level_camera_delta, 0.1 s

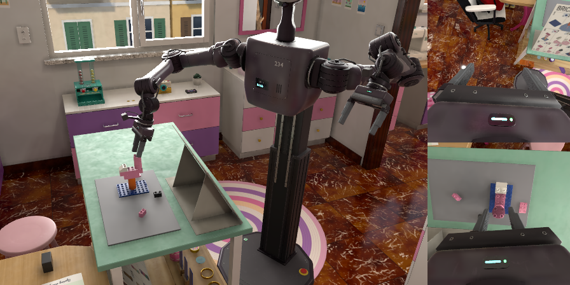R -305 776 1431, -27 95 -16, -49 0 87, 43. L 459 494 1111, -44 82 -35, -50 10 86, 110. Base. Camera 961, 1 45 89, 100 -2 0

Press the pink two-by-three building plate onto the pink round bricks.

R491481525501503498506 L499502501500501499500 B500500500
